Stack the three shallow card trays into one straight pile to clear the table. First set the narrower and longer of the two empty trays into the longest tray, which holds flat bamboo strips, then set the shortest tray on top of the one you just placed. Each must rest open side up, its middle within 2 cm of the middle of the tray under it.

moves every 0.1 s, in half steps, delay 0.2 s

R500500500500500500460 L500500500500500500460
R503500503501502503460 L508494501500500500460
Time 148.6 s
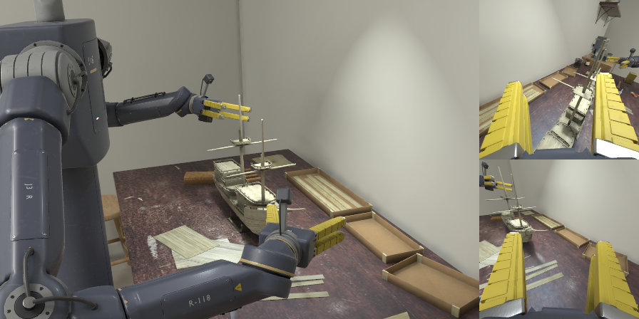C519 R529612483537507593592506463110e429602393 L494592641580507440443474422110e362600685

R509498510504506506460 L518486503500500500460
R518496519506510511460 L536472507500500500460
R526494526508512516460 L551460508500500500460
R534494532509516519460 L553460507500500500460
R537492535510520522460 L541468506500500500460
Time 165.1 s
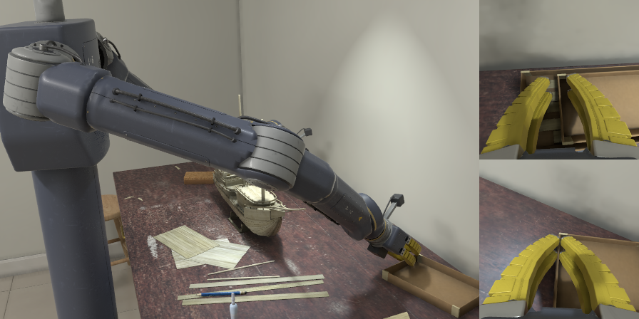C519 R599662532564566540557495418000e512571461 L563661687571569512529487405028e436605677

R487454501500496500500 L493470497
R478438500500492500500 L491460496500502500500
R463424506500484500500 L490448492501506498500
R447414512500474500500 L489436485500510496500
R432414521500466500500 L490428478500512494500e478478527
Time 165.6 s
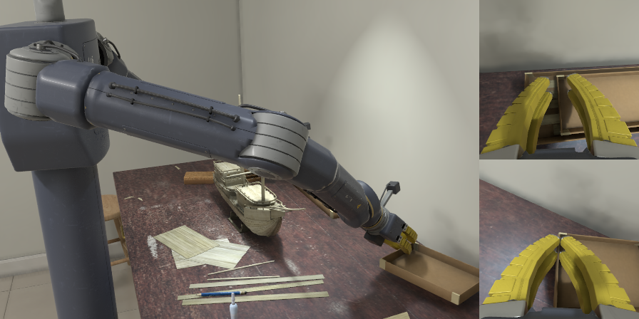C519 R596652533562565543560494420000e513564456 L561655687571569512528488405028e434603679

R428424526500460500500 L493428471500516494500e480476526
R428434531500458500500 L498428464501520492500e485472526
R430440533500458500500 L501428461502524490500e487468525
R432444538500458500500 L503432458500526489500e491470522
R436448543498456499500 L506436455500526489500
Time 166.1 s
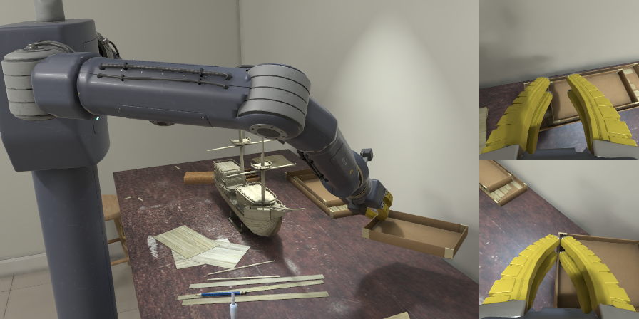C519 R578632539547565560582494443000e513543446 L559636679577564503514488402028e428597687

R441450547498456499500 L507438453502526490500
R444450550500458500500 L509438452501526492500
R449450554500458500500 L510436450501526492500
R453450556500458500500 L512436451500526494500
R456450557498458499500e504442567 L513436449500524494500
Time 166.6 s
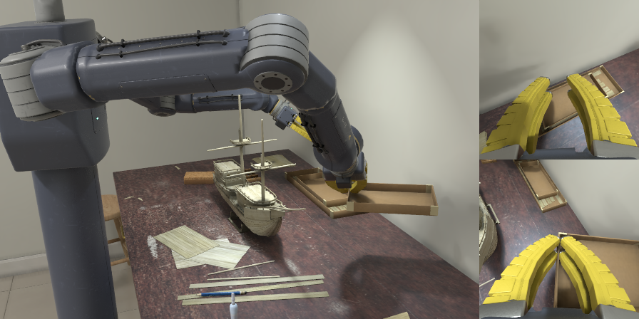C519 R563618550523565573597493476000e514526450 L561619667580558485490489401028e428589691

R458452558498458499500 L513436449502522496500
R460456559500458500500e504470558 L512440451501520498500
R463458558501458498500e503490545 L514436452502520501500
R462462554501458498500e504504536 L512438451501520503500
R460462553500458500500e505510535 L510436450501518503500
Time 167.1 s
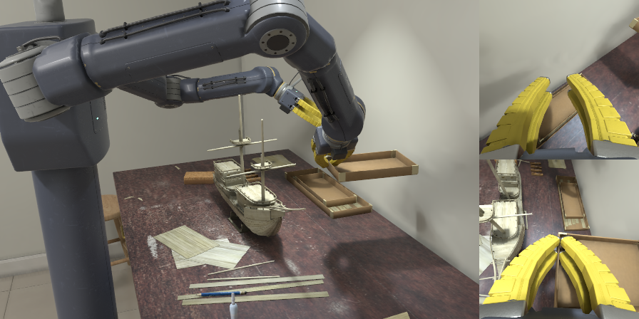C519 R552606565495565576599492514000e515513465 L564603654578555470470491405028e434583692

R462464549500460500500e507516535 L508438451502518505500
R463466547501460498500e507520535 L507436448504518506500
R463466545501460498500e506518542 L504438450503518508500
R462466543500460500500e503510555 L502436449503518508500
R464466539500460500500e500500561 L503442451502518510500
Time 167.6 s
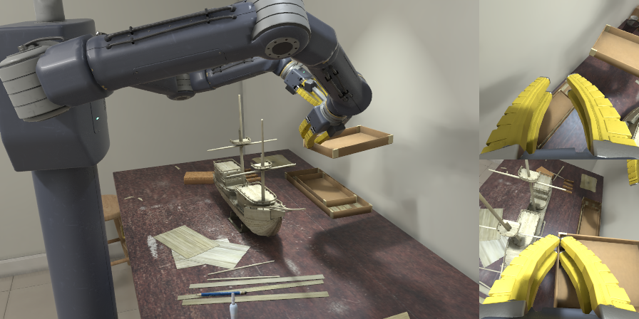C519 R542596578469565569587490549000e516515475 L566586641570559460455492411028e444575691

R466468535501464498500e496496561 L501450452502516510500
R470470531501468498500 L501462457502514510500
R474474526500474500500 L501478461503512508500
R481480520500480500500 L504494471501508507500
R486486513500484500500 L503508482500504504500
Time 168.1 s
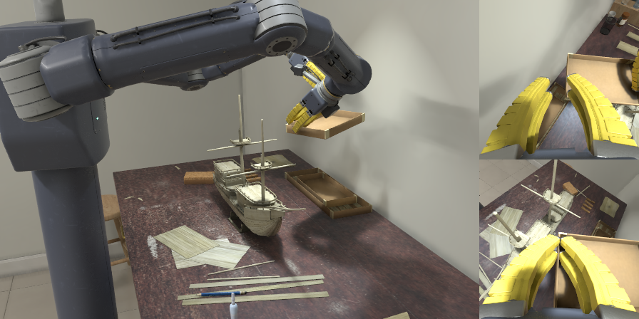C519 R533588588449566555567490574000e516516490 L566573629559565452444490418028e456566687

R492490510 L503512493
R496496505500496500500 L501508498500502500500
R499498502 L500502500
hold
hold
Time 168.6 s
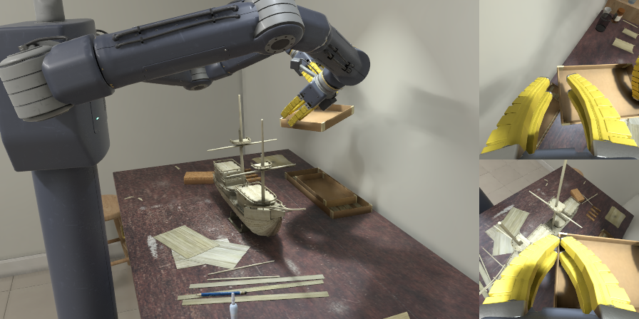C519 R530585590444566550559490580000e515515496 L567575625555567451441489420028e459566684

L501510498503498499500
L501522498503498497500
L503536497504498495500
L505540498
L504536495503498499500
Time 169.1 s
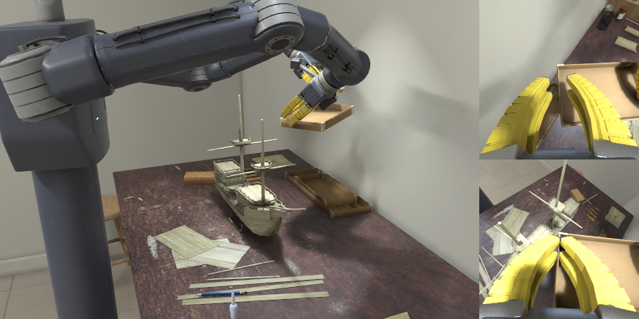C519 R530585590444566550559490580000e515515496 L567577625556567452442491419028e459567684

L504524495
L502512496
hold
hold
L500500500500500500472
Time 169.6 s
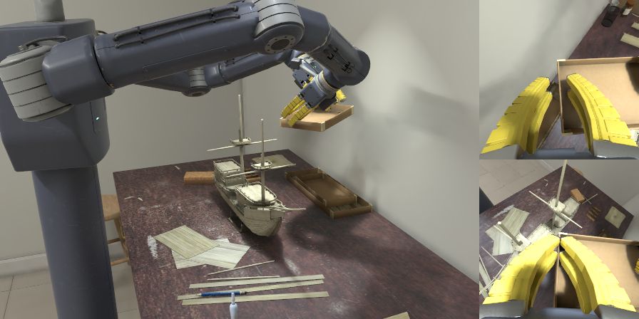C519 R530585590444566550559490580000e515515496 L568584624558567454443493418028e458571683

hold
hold
hold
hold
hold
hold
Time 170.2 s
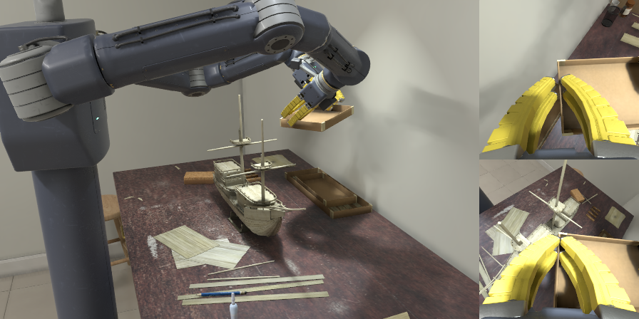C519 R530585590444566550559490580000e515515496 L568584624558567454443493418003e458571683

hold
hold
hold
R498500499500500500521
hold
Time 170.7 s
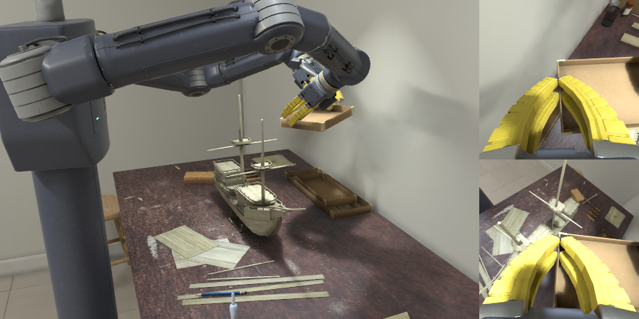C519 R530585590444566550559490580000e515515496 L568584624558567454443493418000e458571683

hold
hold
hold
hold
R503494499
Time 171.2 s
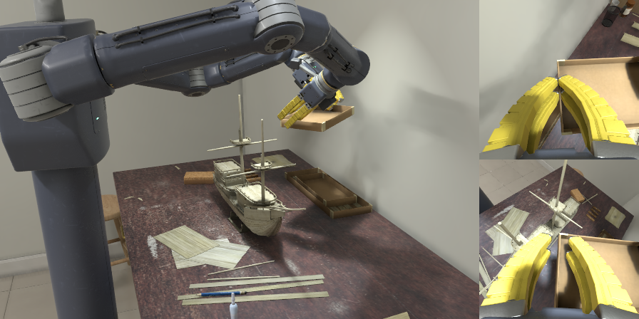C519 R530585590444566550559490580028e515515496 L568584624558567454443493418000e458571683

R505482498
R507462494
R510446491
R514438488e492462494 L500504504498498499500
R513440490e490464498 L498514514498494499500
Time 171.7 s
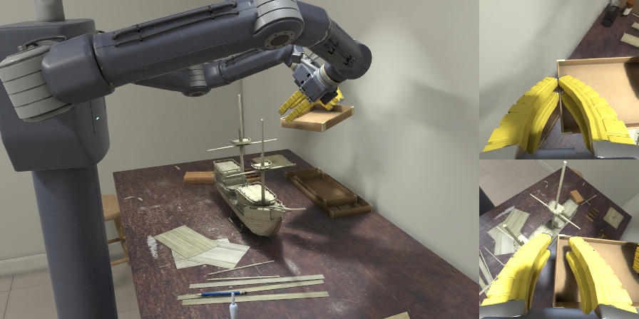C519 R531581590444566550559490580028e515513496 L568584624558567454443493418000e458571683

R509450493e492472499 L494530530500486500500
R508464497 L491548546500478500500
R505480498 L490562559498472499500
R502490501 L490570570498468499500
R500498500 L488574575500464500500
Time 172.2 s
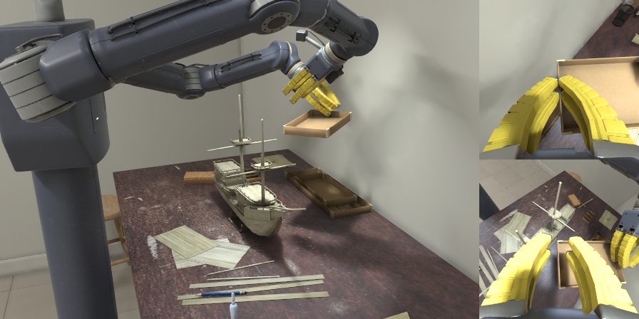C519 R534567588444566550559490580028e513506495 L567592632563567460453493412000e454574686

L487576577500464500500
L486576579498462499500
R500500500 L487576577498462499500e460536503
L487576577500464500500e464538498
L487576577500464500500e470538494
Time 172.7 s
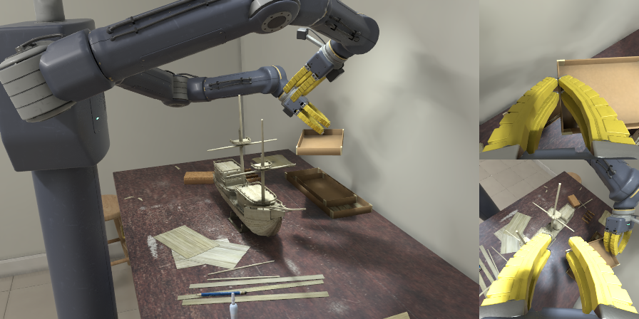C519 R534567588444566550559490580028e513505495 L564611651573566481483491402000e441581690

L487576577500464500500
L487576573498464499500
L489572567500468500500
L490566554500472500500
L493558543499478502500
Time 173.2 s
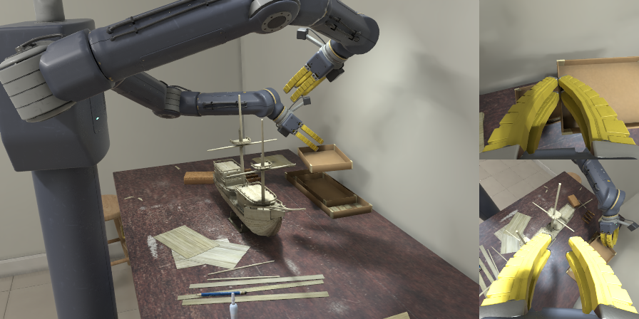C519 R534567588444566550559490580028e513505495 L561631671575566504514490402000e433591689

L494552530499484502500
L497540518500490500500
L499530508
L498518504
L499508502
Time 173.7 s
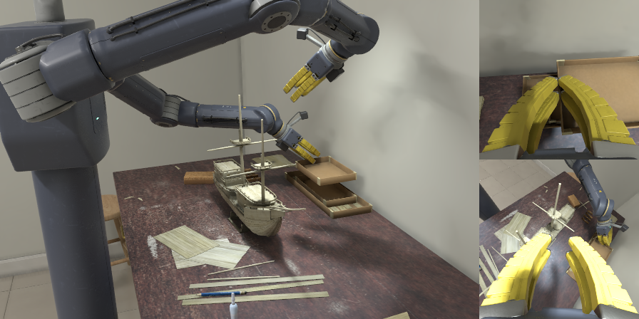C519 R534567588444566550559490580028e513505495 L559644680573566515529489405000e431597685

hold
hold
hold
L501510498502500501500
L499522497501500503500
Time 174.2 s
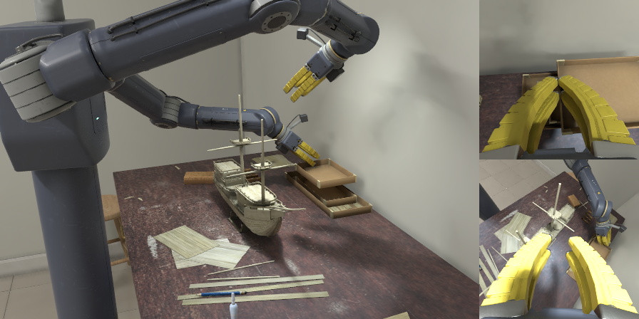C519 R534567588444566550559490580028e513505495 L559646680573566515529490405000e431598684

L499532497501498503500
L498532499e502520486
L499528497
L500522500
L500512500
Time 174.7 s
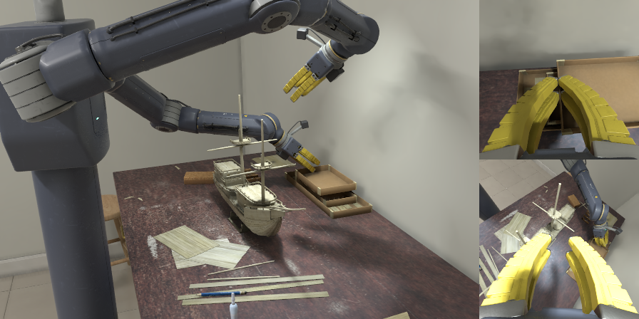C519 R534567588444566550559490580028e513505495 L559652680572567516530491405000e432601682

L500504500
hold
hold
L500500500500500500521
hold
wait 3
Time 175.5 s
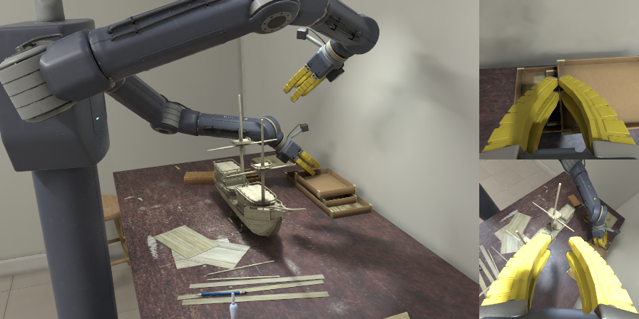C519 R534567588444566550559490580028e513505495 L559654680572567516530491405000e432602681

hold
L498490499
L492470499
L486442496
L481414499
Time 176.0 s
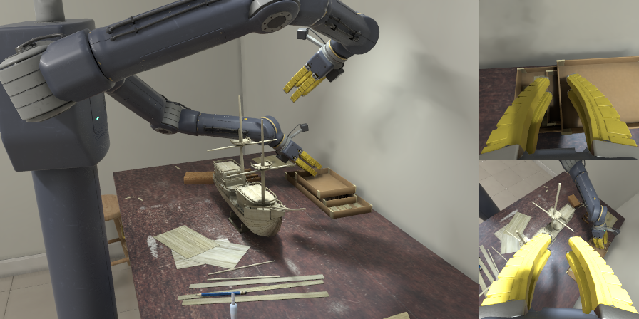C519 R534567588444566550559490580028e513506495 L559654680572567516530491405028e431602681

L485398500500498500500
L490394502500494500500e498462525
L495408502e506470518
L497434501499496502500
L499462502
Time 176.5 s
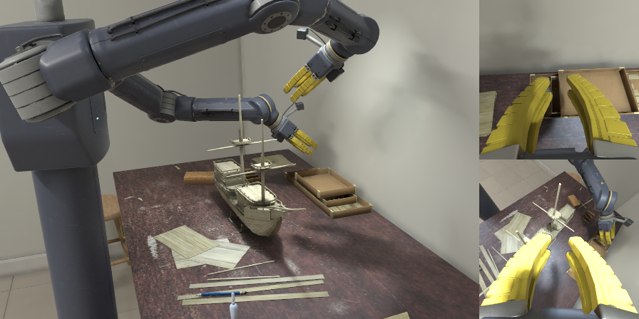C519 R534567588444566550559490580028e513506495 L555632679572567518532491406028e429593688

L500484500
hold
hold
hold
hold
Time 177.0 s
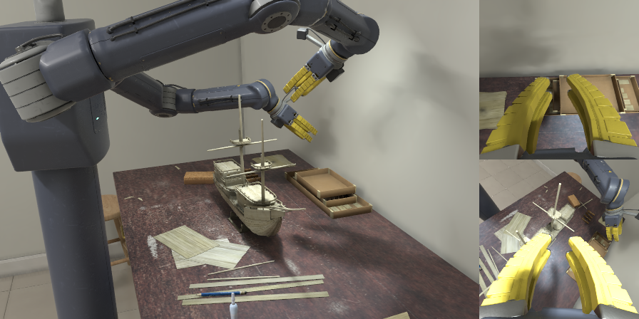C519 R534567588444566550559490580028e513506495 L555623680571568519533491406028e429590690

hold
hold
hold
hold
hold
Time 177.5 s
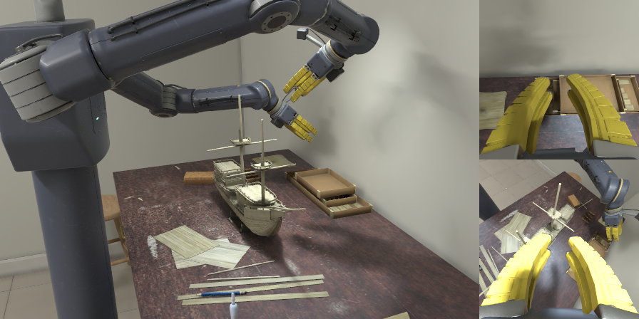C519 R534567588444566550559490580028e513505495 L555623680571568519533491406028e429590690

hold
hold
hold
hold
hold
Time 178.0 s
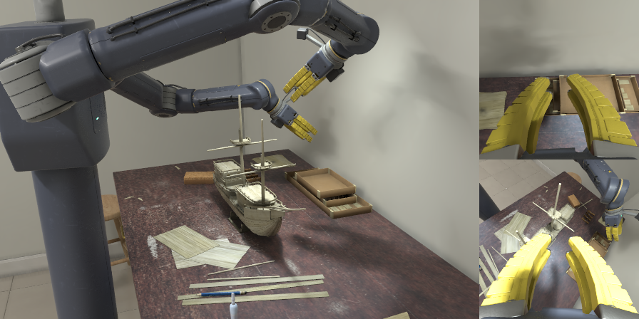C519 R534567588444566550559490580028e513505495 L555623680571568519533491406028e429590690

done
